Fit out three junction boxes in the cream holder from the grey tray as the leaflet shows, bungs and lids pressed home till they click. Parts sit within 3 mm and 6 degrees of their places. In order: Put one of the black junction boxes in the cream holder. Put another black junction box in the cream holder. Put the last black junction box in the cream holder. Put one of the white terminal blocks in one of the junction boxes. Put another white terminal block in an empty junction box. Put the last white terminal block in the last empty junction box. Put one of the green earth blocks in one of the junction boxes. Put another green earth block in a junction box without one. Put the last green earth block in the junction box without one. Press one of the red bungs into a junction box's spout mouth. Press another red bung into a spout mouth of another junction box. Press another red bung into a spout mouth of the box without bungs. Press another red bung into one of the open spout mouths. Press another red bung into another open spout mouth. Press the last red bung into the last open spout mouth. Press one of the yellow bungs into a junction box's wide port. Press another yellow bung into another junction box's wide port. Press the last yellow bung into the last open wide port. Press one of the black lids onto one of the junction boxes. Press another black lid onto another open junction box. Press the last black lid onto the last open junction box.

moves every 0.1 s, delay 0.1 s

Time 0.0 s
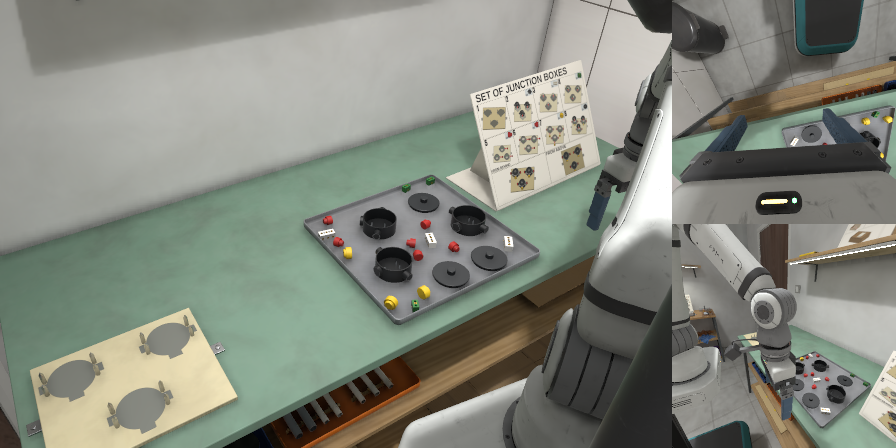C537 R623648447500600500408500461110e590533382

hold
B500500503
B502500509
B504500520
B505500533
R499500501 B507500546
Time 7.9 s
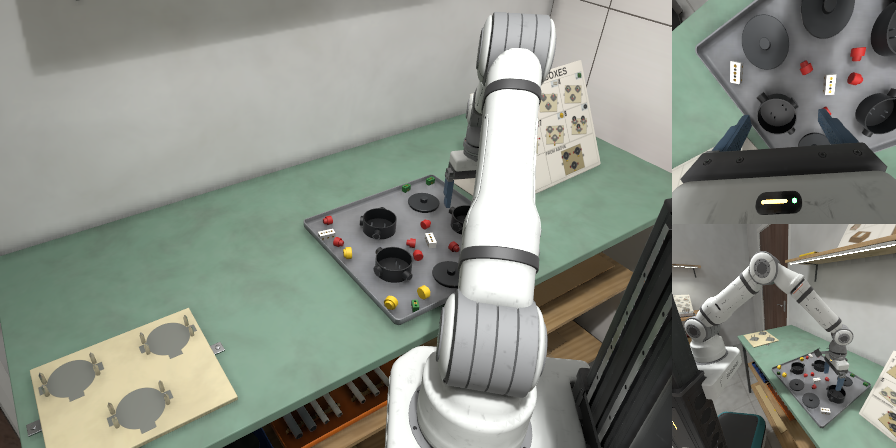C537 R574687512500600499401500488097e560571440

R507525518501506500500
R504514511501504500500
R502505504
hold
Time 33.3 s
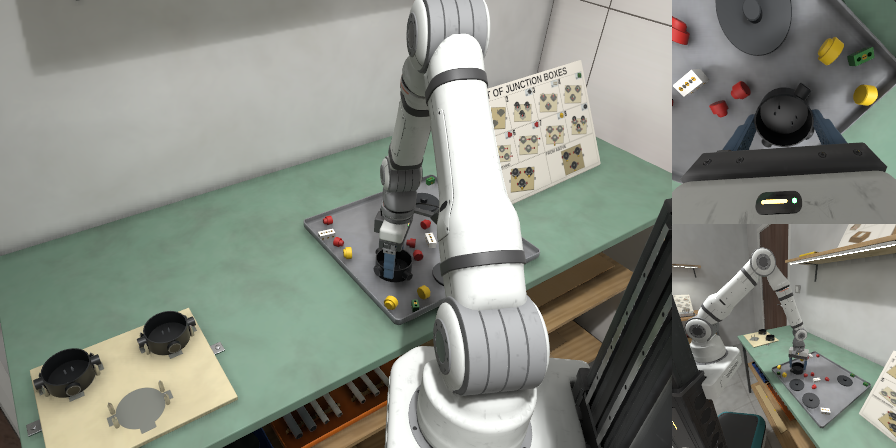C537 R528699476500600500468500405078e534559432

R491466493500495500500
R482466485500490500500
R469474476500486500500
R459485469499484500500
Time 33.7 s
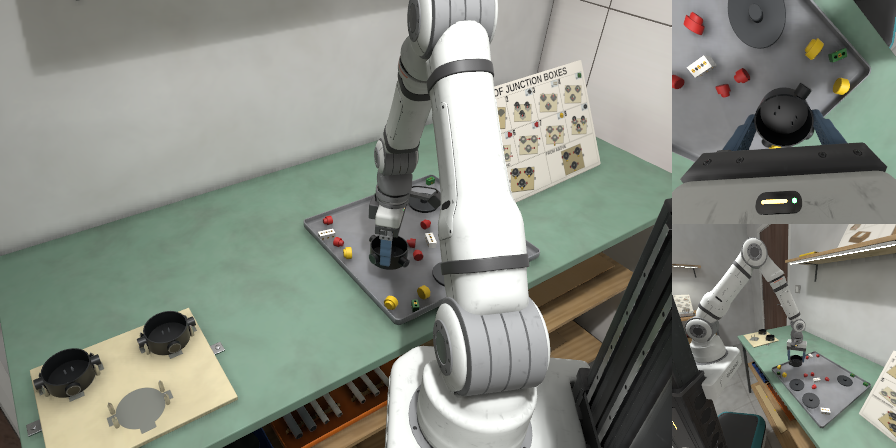C537 R521687471500600501480501402078e531550421

R453494465499482500500
R451498464499482500500
R452500463500482501500
R452501463500482501500
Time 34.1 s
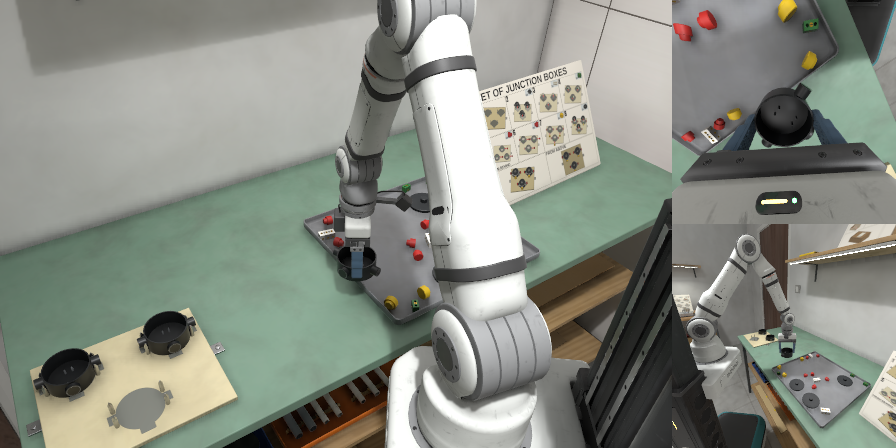C537 R503685456500600500505500400078e521546413

R452500463500482501500
R451500463499482500500
R452500463499483500500
R452500463499483501500
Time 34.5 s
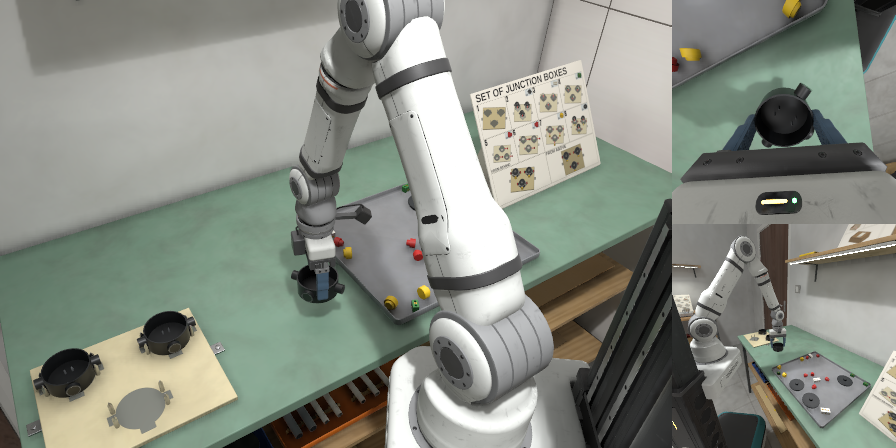C537 R483685441501600500529500404078e509545405

R452500463500482501500
R451500463500482501500
R451500463500482500500
R451500463499482500500
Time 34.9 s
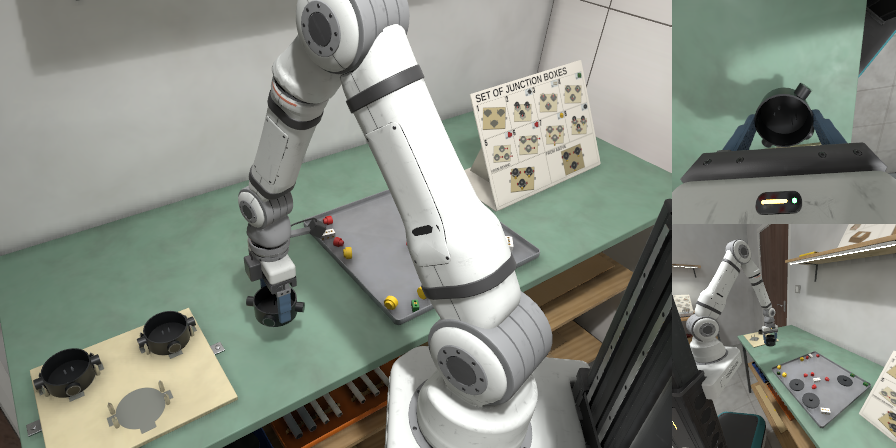C537 R464685426500600501552500415078e499545396

R452500463499482500500
R451500464499483501500
R452501463500482501500
R452501463500482501500
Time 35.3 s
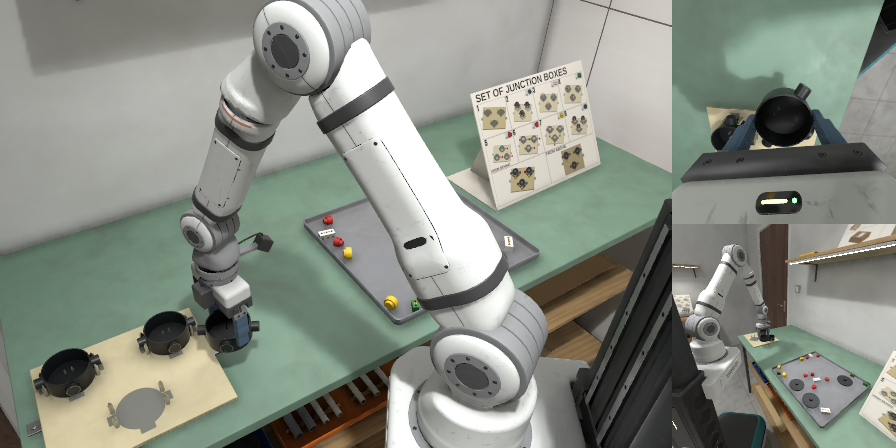C537 R445685411500600500572500430078e489548388

R452500463499482500500
R452500464499483500500
R453502464500483501500
R455505466500483501500
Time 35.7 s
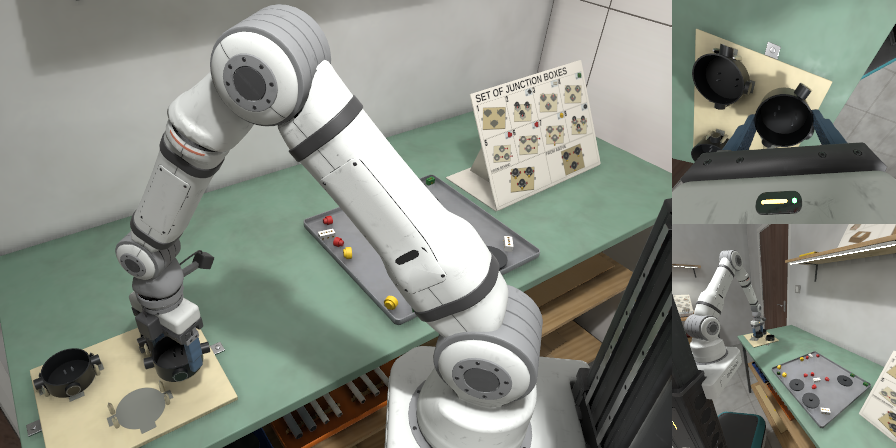C537 R426686396500600500587500450078e479553379

R463510473500485501500
R474514480499489500500
R487511490499494500500
R496505496
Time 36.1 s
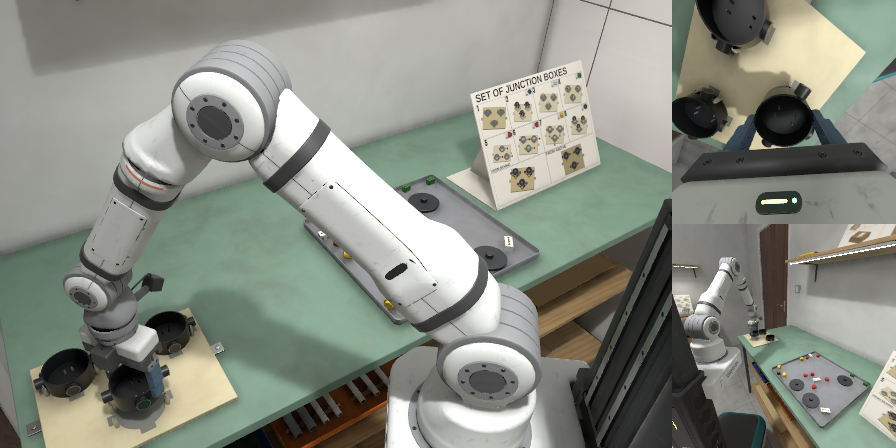C537 R415690387501600500594499465078e471559375

R500500500500499501500
hold
hold
hold
hold
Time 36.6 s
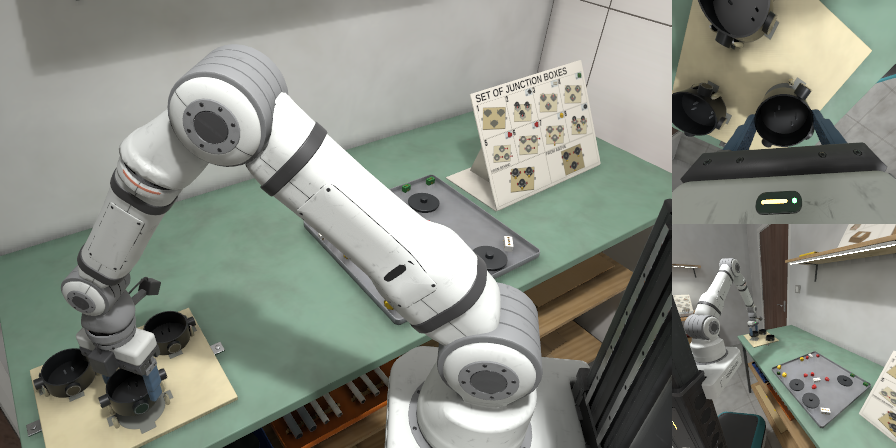C537 R415690387500600500594500466078e471559375

R500507500
R500514499
R501518499
R500516499
R501513500
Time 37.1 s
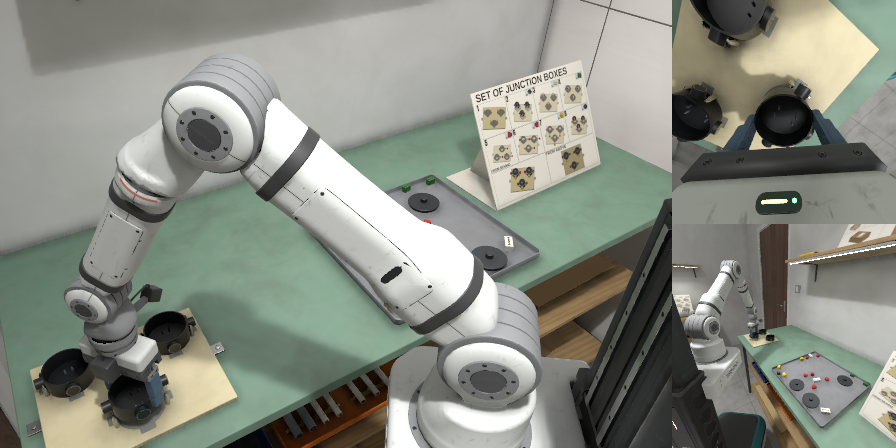C537 R415696387500600500594500466078e468562376

R500511500
R500506500
hold
hold
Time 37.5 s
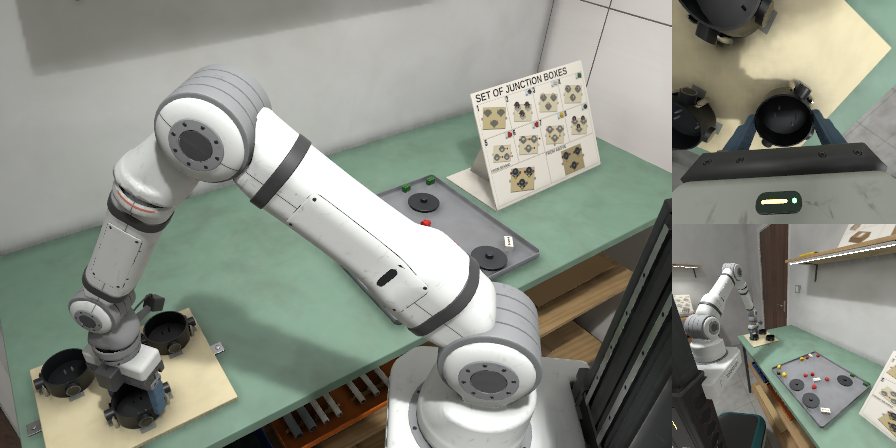C537 R415699387500600500594500466078e467564376

R500501500500500500517
hold
hold
hold
hold
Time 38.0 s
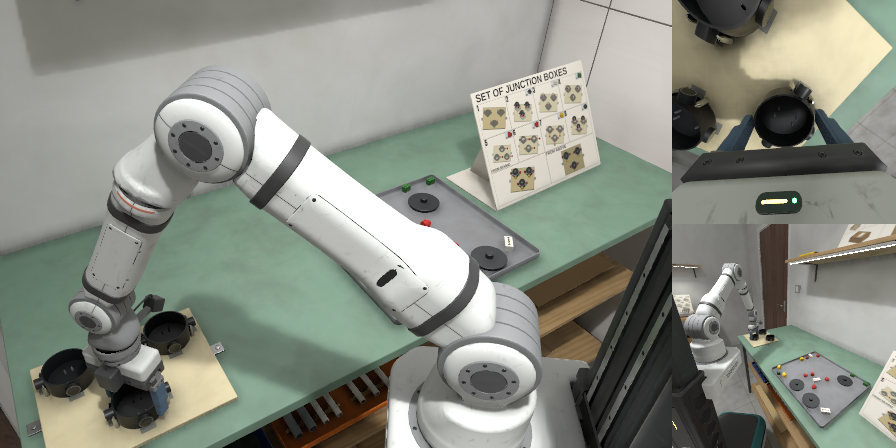C537 R415700387500600500594500466095e467564376

hold
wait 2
R501488500
R502476502500501500500
R507468510500503500500
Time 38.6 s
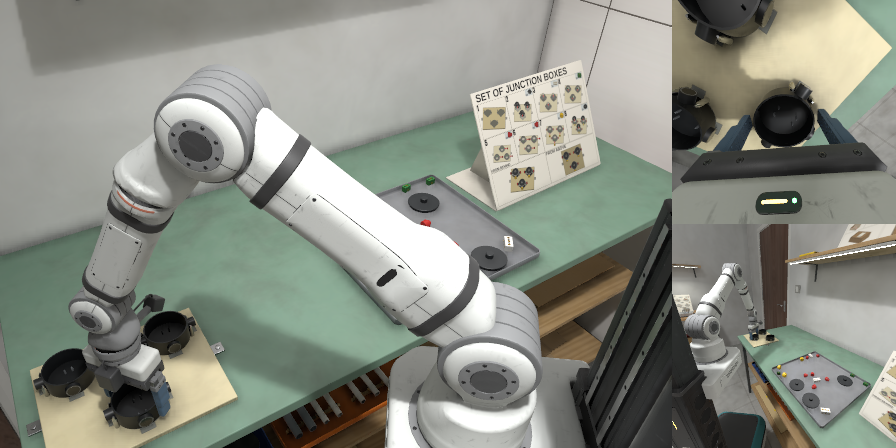C537 R415698387500600500594500466095e467564376

R513469520500505500460
R521477534500508500460
R529487543500509500460
R533495549500510500460
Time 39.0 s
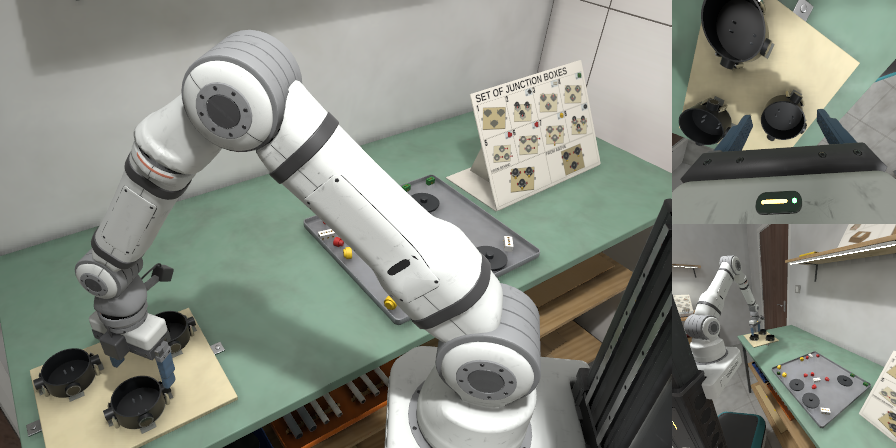C537 R421686397500600500591500458084e478554381

R533498550500510499460
R533499550500510499460
R533500550500510500500
R533500550501510500500
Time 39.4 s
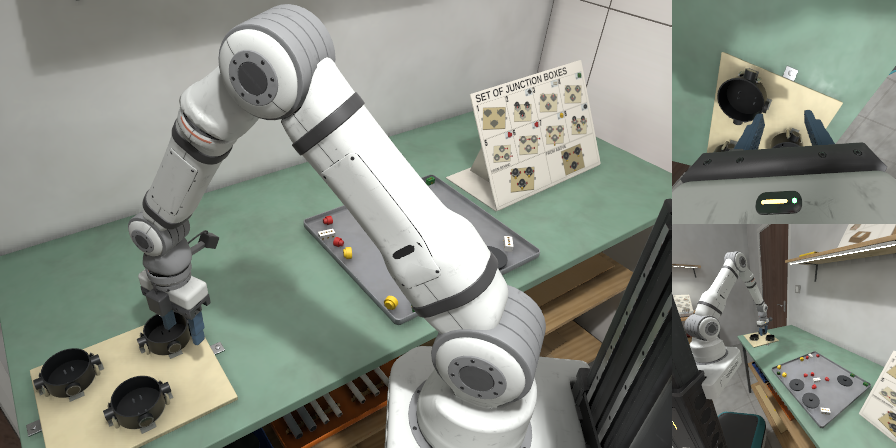C537 R434685417500600499584500446048e485552392

R533500550501510500500
R532500550501510499500
R533500550500510499500
R533500550500510500500
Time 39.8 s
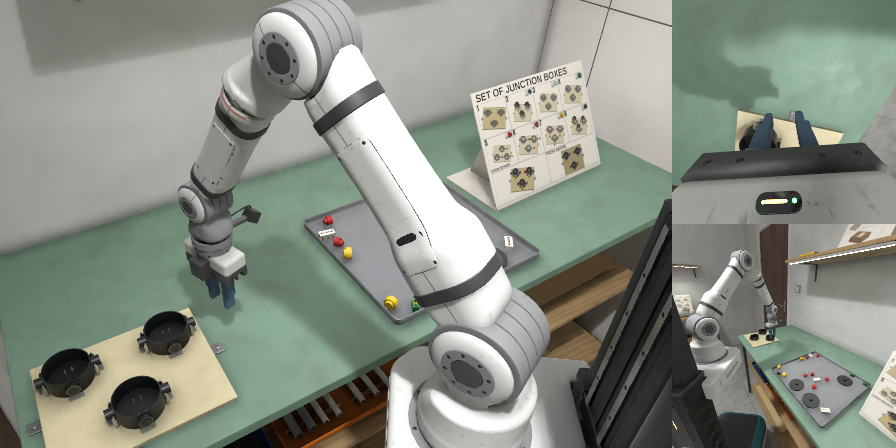C537 R447685437500600500575500434031e492553403

R533500550500510500500
R533500550501509500500
R532499550501509499500
R533500549501510499500
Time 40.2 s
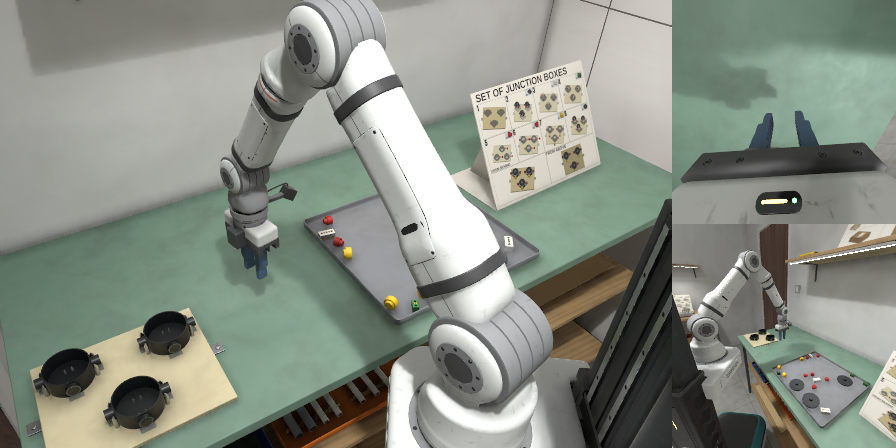C537 R460685458499600500566500425031e500555414

R533500549500510500500
R533500550500510500500
R533500550501510500500
R533500549501510499500
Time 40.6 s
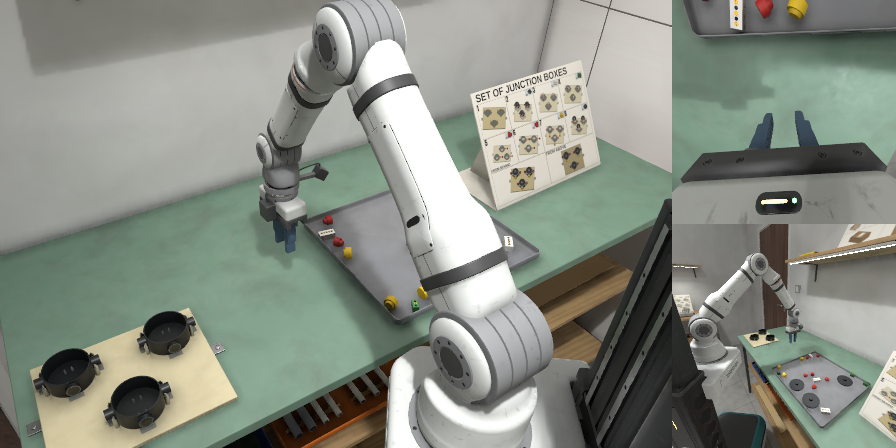C537 R473685478500600499555500416031e507560424

R532501548500510500500
R531506547500510500500
R529513543501509500500
R521521531501508499500
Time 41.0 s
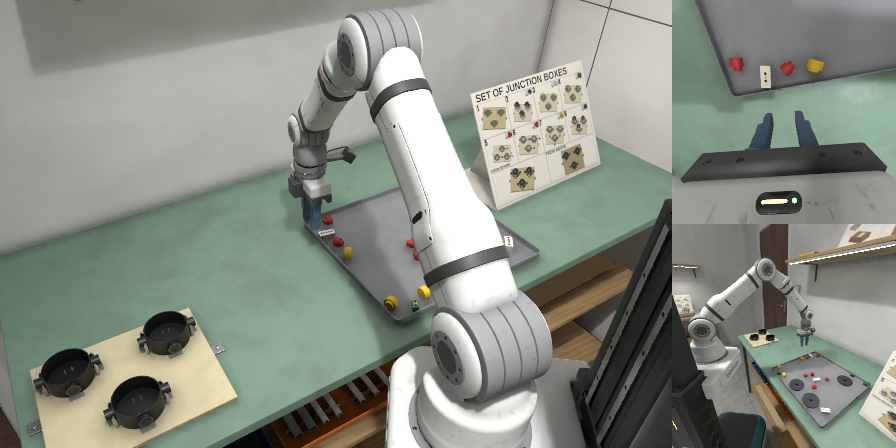C537 R486687497499600499542500409031e514568435

R512525519501506500500
R504518508500504500500
R501507503
R500500500
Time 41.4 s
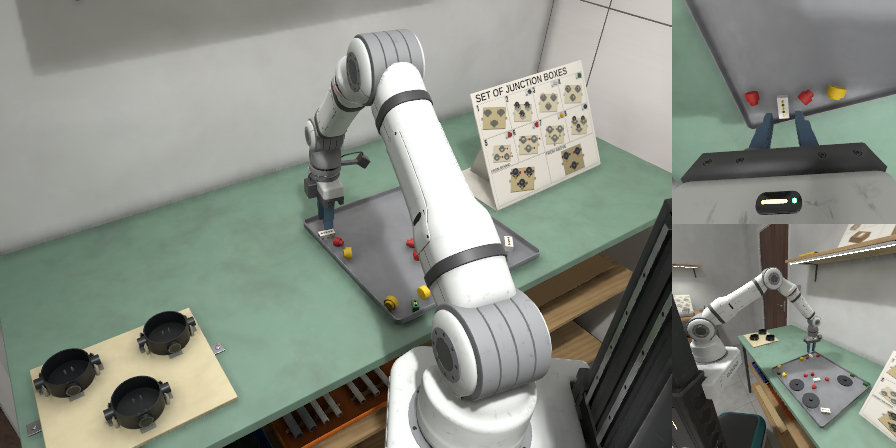C537 R490695505500600499535500406031e515575439

hold
hold
hold
hold
R501509501
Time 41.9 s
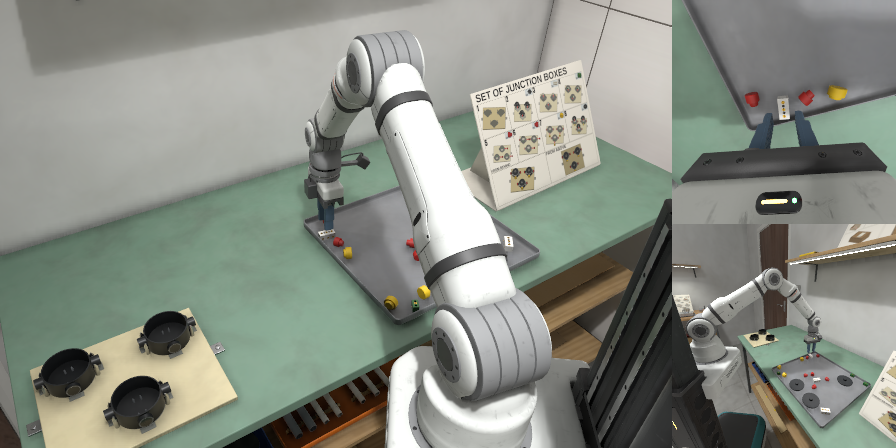C537 R490695505500600500535500406031e515575439

R501519501
R501523501
R500519500
R501511500
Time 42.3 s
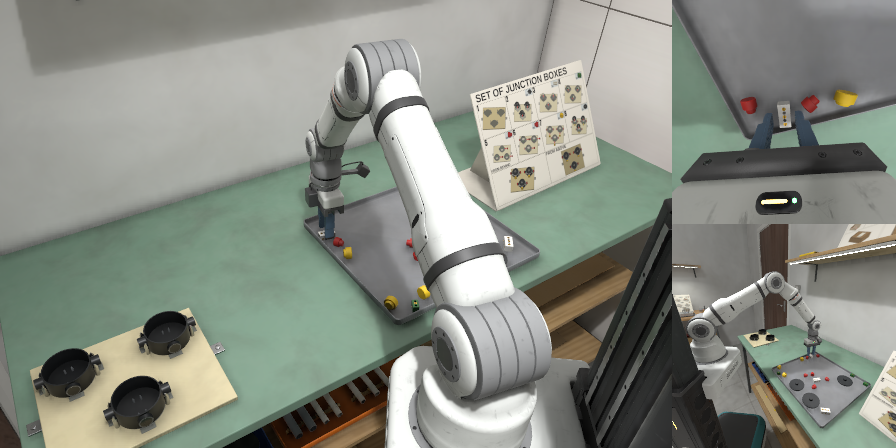C537 R491702505500600500535500406031e514580442

hold
R500500500
R500500499500500500469
hold
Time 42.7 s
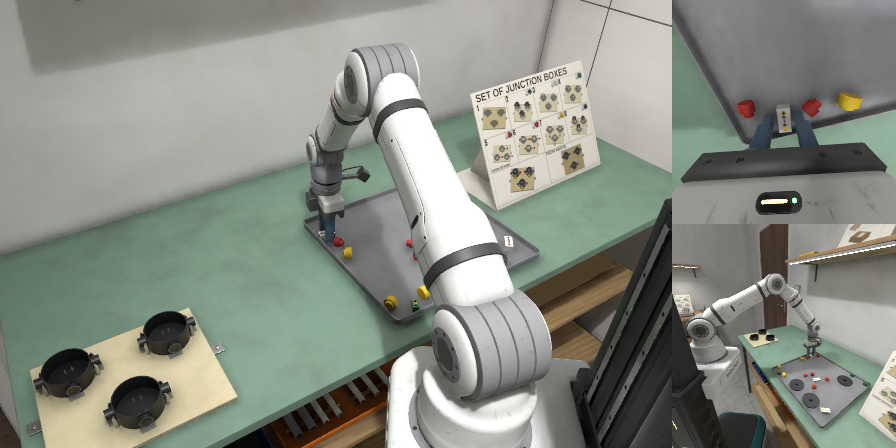C537 R491704505500600500535500406031e514580442

hold
hold
hold
hold
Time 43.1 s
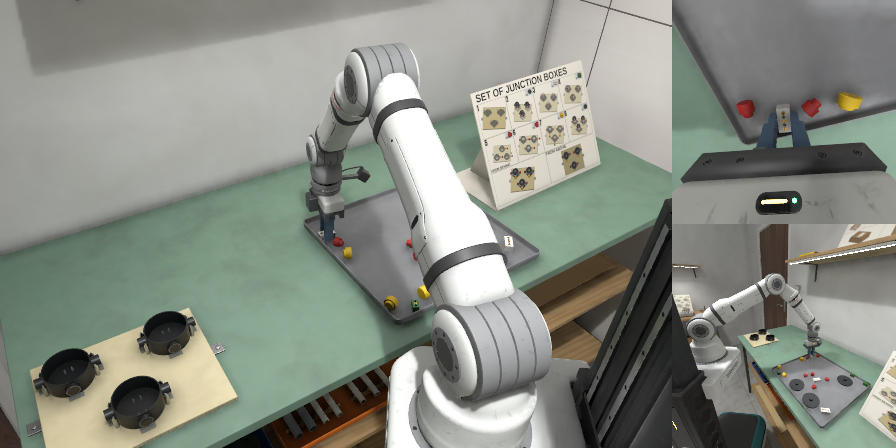C537 R491704505500600500535500406017e514580442

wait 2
R500488500
R499475500
R494463495
R488461489500499500500
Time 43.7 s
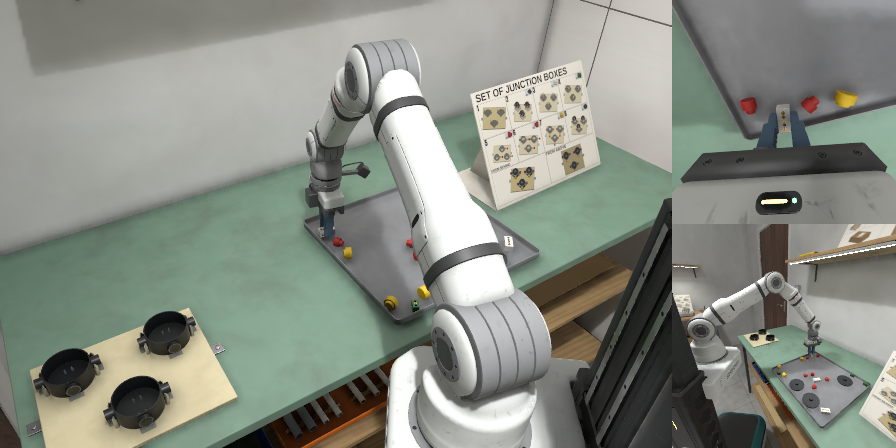C537 R491697505500600500535500406017e514575439

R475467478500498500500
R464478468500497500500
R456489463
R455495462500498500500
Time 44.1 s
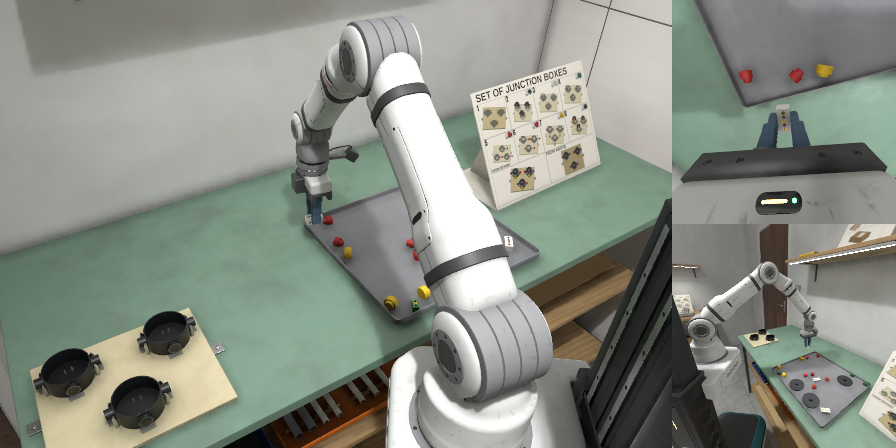C537 R480686495500600500538500407017e509566430

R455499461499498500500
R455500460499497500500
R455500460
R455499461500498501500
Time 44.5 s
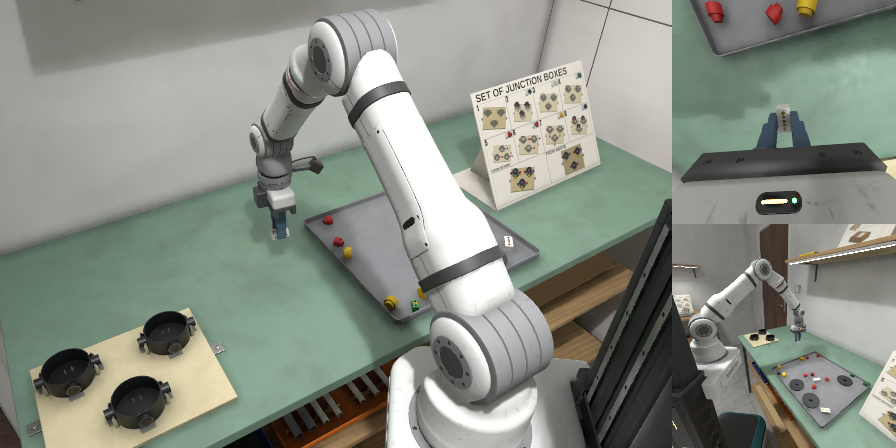C537 R461685479500600500541500409018e499563422

R455499461500498501500
R455500461500497500500
R455500461
R455500461500498500500
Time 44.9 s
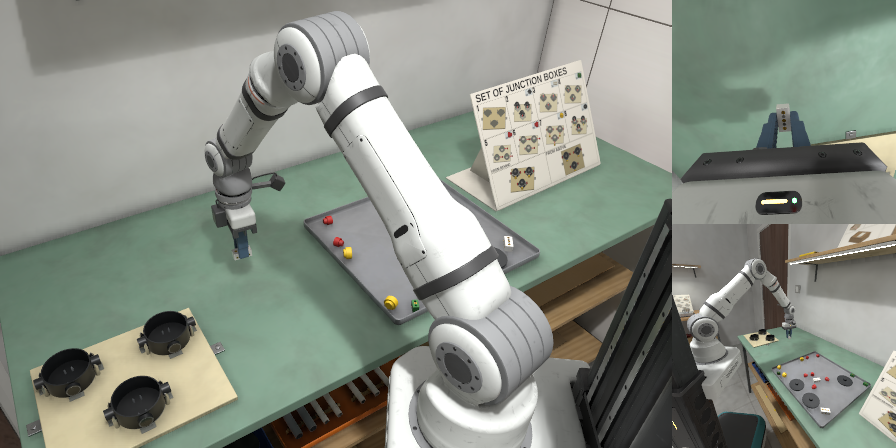C537 R443685463500600500544500410017e489563413

R456500461500498501500
R456500460499497501500
R455500460
R455499461500498500500
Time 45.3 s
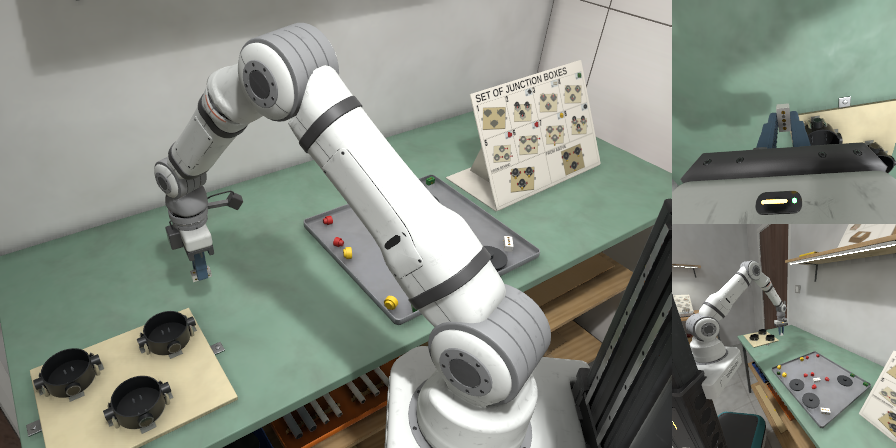C537 R426685446500600500546500411017e480564405

R455500461500498500500
R455500461500498500500
R455500461500498501500
R456500460500497501500
